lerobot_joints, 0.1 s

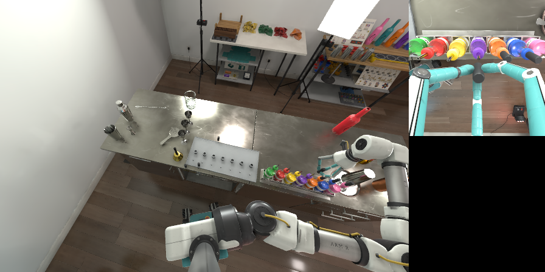R joints 78 121 -73 93 -83 96 -62, 181 -686 317, 0 1 -100, -82 -57 0, 12, tips 0 -11 199, 13 8 199, -10 6 199. Torso joints 539. Base. Camera 35 -26 1147, 49 -8 -87, -17 -98 -1
{"j1.pos": 77.6, "j2.pos": 121.3, "j3.pos": -73.5, "j4.pos": 92.6, "j5.pos": -83.3, "j6.pos": 95.7, "j7.pos": -62.5, "grip.pos": 7, "thumb_x.pos": 0.0, "thumb_y.pos": -11.4, "thumb_z.pos": 199.2, "index_x.pos": 12.6, "index_y.pos": 7.5, "index_z.pos": 199.1, "middle_x.pos": -9.7, "middle_y.pos": 6.2, "middle_z.pos": 199.3, "t1.pos": 539.1, "forward.pos": 0.0, "left.pos": 0.0, "turn_left.pos": 0.0}

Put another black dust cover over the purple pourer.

{"j1.pos": 78.1, "j2.pos": 121.6, "j3.pos": -76.9, "j4.pos": 92.9, "j5.pos": -84.0, "j6.pos": 92.5, "j7.pos": -62.9, "grip.pos": 0, "thumb_x.pos": 1.0, "thumb_y.pos": -5.2, "thumb_z.pos": 197.8, "index_x.pos": 1.5, "index_y.pos": 1.4, "index_z.pos": 194.7, "middle_x.pos": -0.5, "middle_y.pos": 2.0, "middle_z.pos": 196.1, "t1.pos": 537.5, "forward.pos": 0.1, "left.pos": 0.0, "turn_left.pos": 0.0}
